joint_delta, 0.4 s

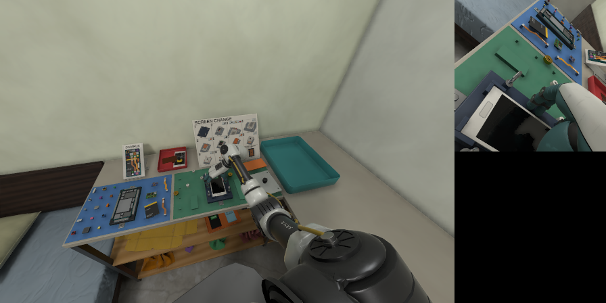R joints 31 18 72 53 -91 -74, 530 -269 31, 4 1 -100, 31 95 2, 79, tips 15 -1 124, 24 93 125, 6 93 125, -9 41 58, -21 41 53. Torso joints 388. Base. Head -32 40. Camera 72 -49 695, 64 -40 -66, -52 -85 1

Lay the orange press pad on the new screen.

R500502507502495505503t500499500i500502500m500502500r499500504l500499505 B500500500 E501500
